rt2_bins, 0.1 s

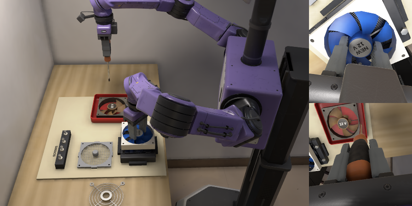R 586 -95 265, -1 1 -100, 24 -97 -1, 30. L 407 143 86, 0 0 -100, -51 -86 0, 41. Camera 196 991 948, 14 -76 -64, -98 -19 2

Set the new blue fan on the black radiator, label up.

0 128 128 128 128 128 128 200 128 128 127 127 129 128 165
